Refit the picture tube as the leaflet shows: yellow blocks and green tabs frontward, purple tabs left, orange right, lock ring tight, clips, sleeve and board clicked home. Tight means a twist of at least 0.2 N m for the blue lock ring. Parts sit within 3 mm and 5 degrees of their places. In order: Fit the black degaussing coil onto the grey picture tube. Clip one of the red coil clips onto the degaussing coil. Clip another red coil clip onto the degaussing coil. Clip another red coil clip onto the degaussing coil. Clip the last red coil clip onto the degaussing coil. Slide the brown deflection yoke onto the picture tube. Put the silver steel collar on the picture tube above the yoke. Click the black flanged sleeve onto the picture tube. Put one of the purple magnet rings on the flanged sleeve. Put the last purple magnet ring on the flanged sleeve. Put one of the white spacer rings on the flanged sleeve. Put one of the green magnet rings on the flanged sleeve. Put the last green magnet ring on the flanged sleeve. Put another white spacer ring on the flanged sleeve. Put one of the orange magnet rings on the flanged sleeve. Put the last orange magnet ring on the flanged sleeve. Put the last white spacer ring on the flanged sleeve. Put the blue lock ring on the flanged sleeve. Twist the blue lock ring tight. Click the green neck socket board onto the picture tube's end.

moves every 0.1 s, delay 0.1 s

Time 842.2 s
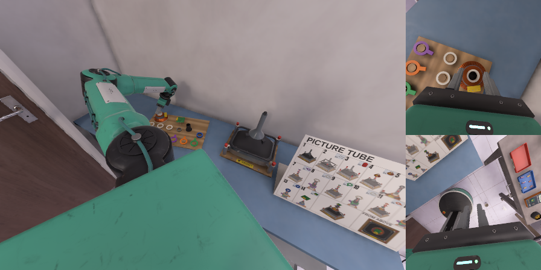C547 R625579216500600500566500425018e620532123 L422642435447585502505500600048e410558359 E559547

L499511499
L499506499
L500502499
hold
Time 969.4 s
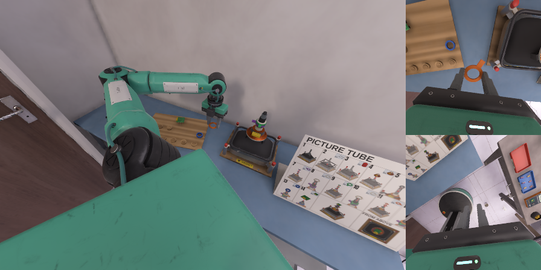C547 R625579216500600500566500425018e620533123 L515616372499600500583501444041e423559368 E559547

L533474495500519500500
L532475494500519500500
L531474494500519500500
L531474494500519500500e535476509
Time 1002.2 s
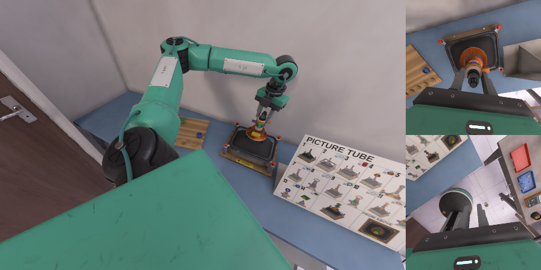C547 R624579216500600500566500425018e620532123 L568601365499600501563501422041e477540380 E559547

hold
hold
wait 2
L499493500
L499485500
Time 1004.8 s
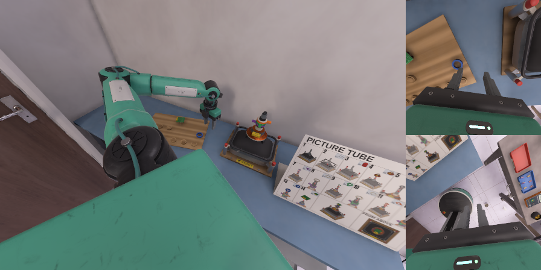C547 R625579216500600500566500425018e620532123 L507634387500600500570500428049e421559367 E559547

L468533511
L476530509500499499500
L486524505
L494517501
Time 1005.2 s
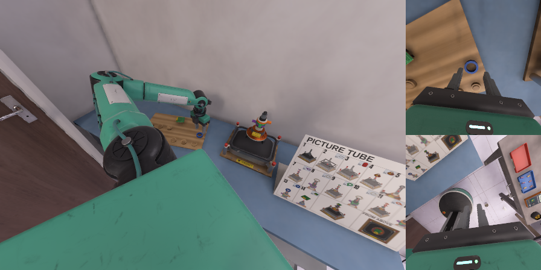C547 R625579216500600500566500425018e620532123 L495648392500600500571499430049e414561362 E559547

L499508499
hold
hold
L500498499
hold
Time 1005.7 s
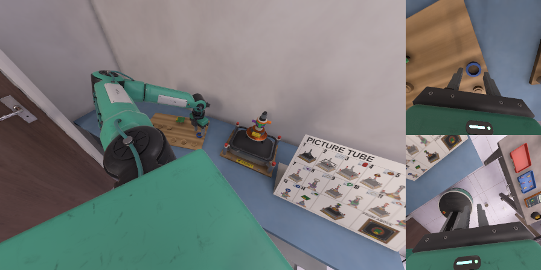C547 R625579216500600500566500425018e620532123 L495652392500600500571500430049e414561362 E559547

hold
L501498499
hold
hold
L500499499
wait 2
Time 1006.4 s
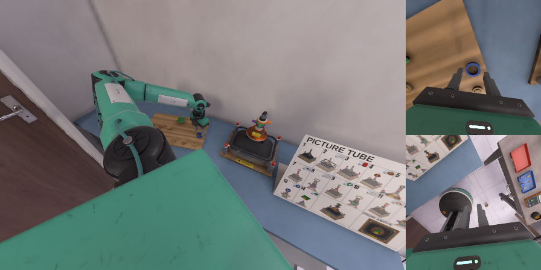C547 R625579216500600500566500425018e620532123 L495652392500600500571500430049e414560363 E559547

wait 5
L499503499
L499507500
L499511500
L499512499
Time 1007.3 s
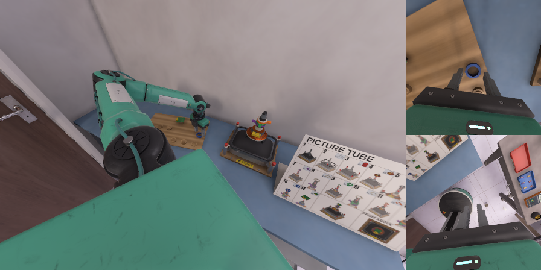C547 R625579216500600500566500425018e620532123 L495654392500600500571499430049e415560363 E559547

L499510499
L499505499
L500501499
hold
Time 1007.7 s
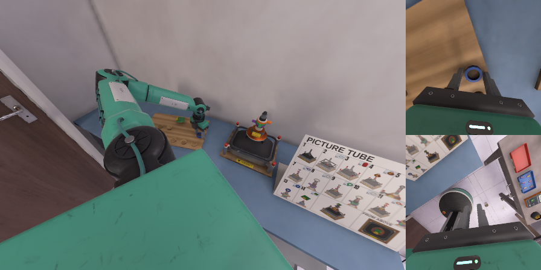C547 R625579216500600500566500425018e620532123 L495658392500600500571499430049e417560364 E559547

L500499499500500500460
L499499499500500500460
L499499499500500500460
L499499499501500500490
L500499499501500500490
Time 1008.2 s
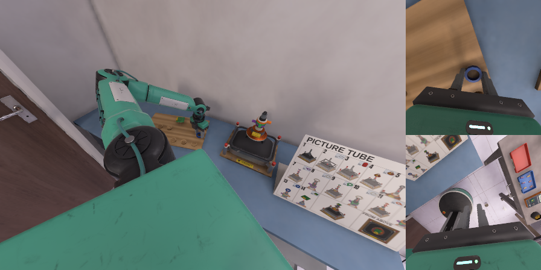C547 R625579216500600500566500425018e620532123 L495658392500600500571499430039e417560364 E559547

L500499499500500500490
hold
hold
hold
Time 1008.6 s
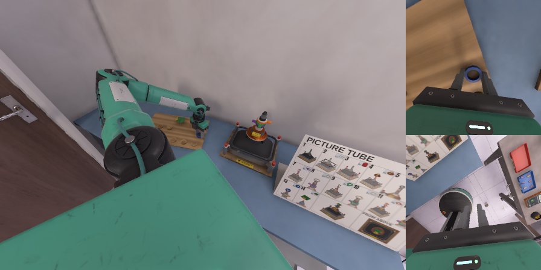C547 R625579216500600500566500425018e620532123 L495658392500600500571500430039e417560364 E559547

hold
hold
hold
L499499499
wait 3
L499493499
L499486499
L500473499
L501462499
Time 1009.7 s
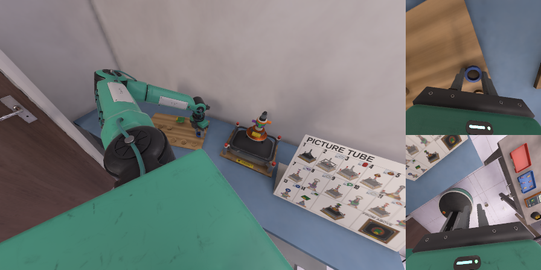C547 R625579216500600500566500425018e620532123 L494655392500600500571500430039e415560363 E559547

L505453497500498500500
L510450494500496501500
L519451492500493501500
L526456489500490500500
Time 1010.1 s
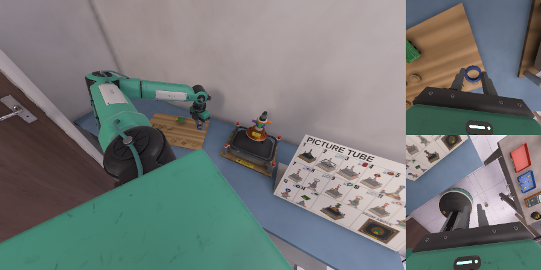C547 R625579216500600500566500425018e620532123 L497637391500600500573500432039e412560361 E559547

L534461486500488500500
L538466484499486500500
L541468483499485500500
L541469483500485500500
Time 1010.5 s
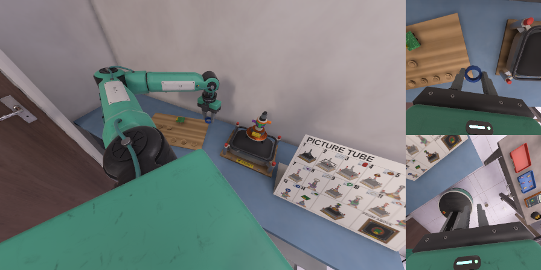C547 R625579216500600500566500425018e620532123 L510621387500600500584500445039e420558366 E559547

L542469482500485500500
L541470482500485500500e541486517
L542470483500485500500e543482516
L542469483500485500500
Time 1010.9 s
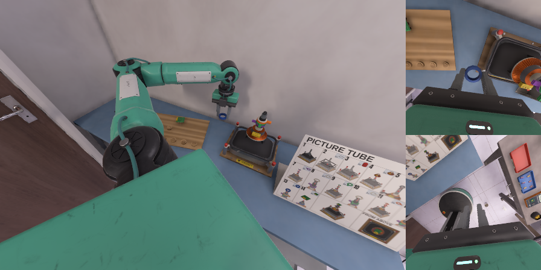C547 R625579216500600500566500425018e620532123 L528609380500600500594500465039e435554374 E559547

L541470483500485500500
L541469483500485500500
L541470483500485500500
L541469483500484500500
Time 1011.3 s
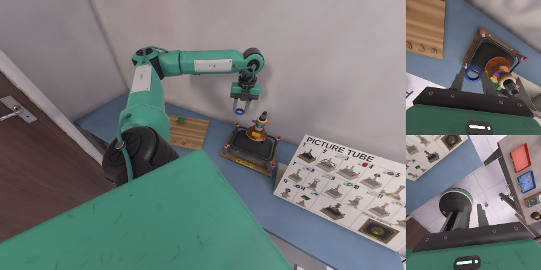C547 R625579216500600500566500425018e620532123 L548594372499600501599501489039e458545380 E559547

L538472484501485500500
L535475485501487500500
L528487488500490499500e531487498
L520499491500493499500
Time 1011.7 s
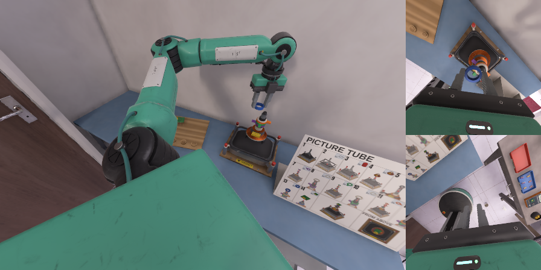C547 R624579216500600500566500425018e620532123 L562585367499600501600501508039e471539380 E559547

L510508495500496499500
L503511498500498500500
L500508499
hold
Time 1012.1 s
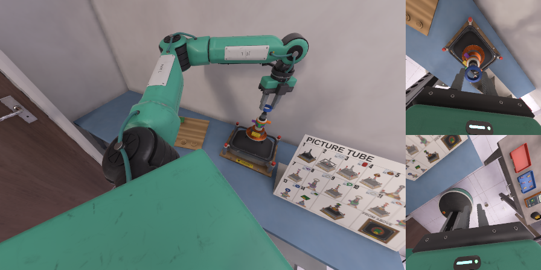C547 R624579216500600500566500425018e619532123 L568587365499600501599501515039e477538380 E559547

L499499499
hold
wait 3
L498499500
hold
